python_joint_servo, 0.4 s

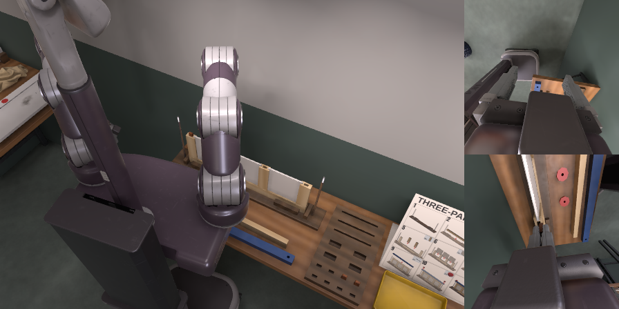R joints -21 33 38 87 0 22 120, 416 -54 227, 0 0 -100, -99 16 0, 7. L joints 41 23 51 101 0 5 39, 270 374 203, -1 -1 -100, 99 -17 -1, 94. Torso joints 895. Base. Camera -400 -393 1276, 58 22 -78, 34 -94 -2
right.servo_j([-0.359, 0.574, 0.670, 1.520, -0.001, 0.379, 2.092])
right.gripper.move(0.007)
left.servo_j([0.723, 0.403, 0.894, 1.764, 0.005, 0.090, 0.676])
left.gripper.move(0.094)
torso.move(0.895)
base.move(0.000, 0.000, 0.000)

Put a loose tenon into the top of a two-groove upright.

right.servo_j([-0.353, 0.593, 0.672, 1.504, -0.001, 0.364, 2.094])
right.gripper.move(0.000)
